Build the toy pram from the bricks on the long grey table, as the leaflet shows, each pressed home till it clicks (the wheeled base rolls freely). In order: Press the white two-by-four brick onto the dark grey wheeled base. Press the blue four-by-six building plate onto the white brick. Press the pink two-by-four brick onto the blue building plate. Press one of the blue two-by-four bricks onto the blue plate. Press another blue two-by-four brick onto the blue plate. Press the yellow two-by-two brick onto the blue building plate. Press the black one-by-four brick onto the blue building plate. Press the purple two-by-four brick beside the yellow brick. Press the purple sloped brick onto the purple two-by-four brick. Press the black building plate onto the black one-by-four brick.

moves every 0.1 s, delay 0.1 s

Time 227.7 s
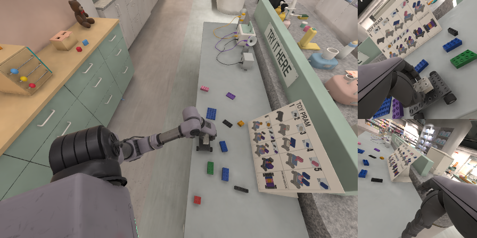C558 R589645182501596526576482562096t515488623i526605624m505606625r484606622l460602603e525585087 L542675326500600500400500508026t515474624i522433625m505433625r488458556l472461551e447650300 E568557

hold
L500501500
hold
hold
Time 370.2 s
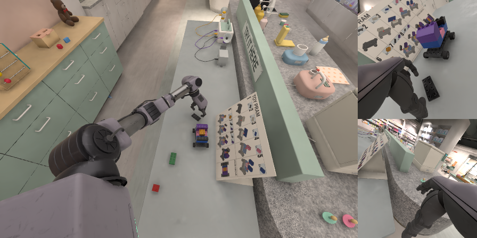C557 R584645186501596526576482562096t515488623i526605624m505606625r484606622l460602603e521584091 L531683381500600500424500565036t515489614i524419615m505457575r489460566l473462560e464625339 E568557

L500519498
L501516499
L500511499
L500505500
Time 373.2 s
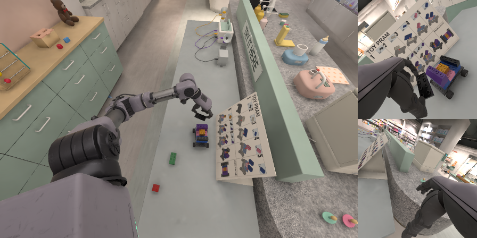C557 R584644186501596526576482562096t515488623i526605624m505606625r484606622l460602603e521584091 L531657357499600501406499534034t515487614i524420615m505456568r488459560l473461554e433620342 E568557

L501501458499481500500
L501502461499483500500t503483497i499516496m500500499r500499499l500500499
L501505467500485500500i499517495m500500498
L501509474500487500500t503482496i499518495r500499499
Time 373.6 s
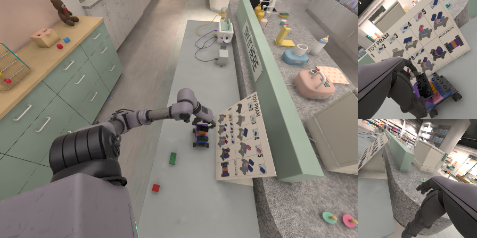C557 R584644186501597526576482562096t515488623i526605624m505606625r484606622l460602603e521584091 L532657339500600500400500507034t515487614i524420615m505456567r488459559l473461554e431634329 E568557

L500513479500490500500
L500513488t503480495i498519494m500500499r500500499l500499499
L500511496
L500506501500500501500t503478495i498521493m500500499r500500499l500499499
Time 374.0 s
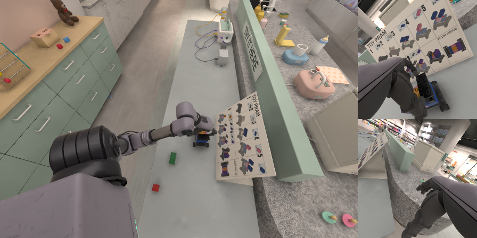C557 R584644186501597526576482562096t515488623i526605624m505606625r484606622l460602603e521584091 L532662329501600500400501492034t515487614i524420615m505456565r488458558l472461553e436647309 E568557

L500502501
hold
Lt504477494i498522492m500499499r500499499l500500499
hold
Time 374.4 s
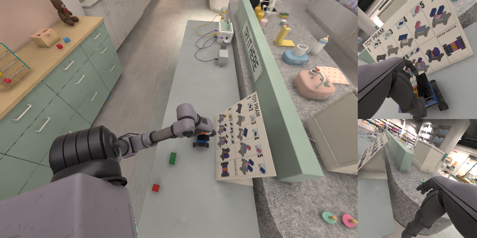C557 R584644186501596526576482562096t515488623i526605624m505606625r484606622l460602603e521584091 L532663330500600500400500492035t514487614i524420615m505455563r488457556l472460551e437648308 E568557

hold
L500501499499500500500
L500502498498500500500
L499502498497500500500
L499502499497501500500
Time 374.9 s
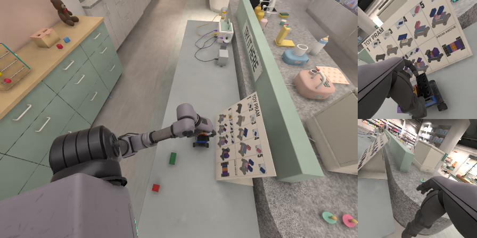C557 R584644186501596526576482562096t515488623i526605624m505606625r484606622l460602603e521584091 L531664329500600497400499492035t514487614i524420615m505455563r488457556l472460551e436647308 E568557

L500502500
L501503500
L501503499
hold
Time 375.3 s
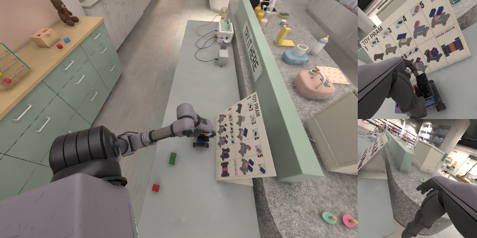C557 R584644186501596526576482562096t515488623i526605624m505606625r484606622l460602603e521584091 L532665329500600496400499493035t514487614i524420615m505455563r488457556l472460551e436647309 E568557

L500501500
hold
Lt505477494
L500500500
hold
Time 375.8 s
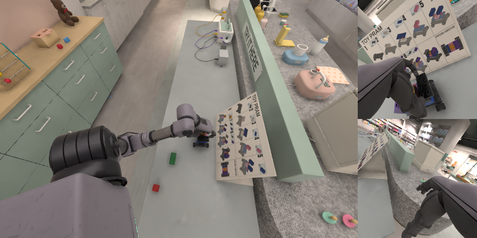C557 R584645186501596526576482562096t515488623i526605624m505606625r484606622l460602603e521584091 L532665329500600496400499493035t514487614i524420615m505455563r488457556l472460551e436647309 E568557

hold
L498505500
L497509500
L497509500
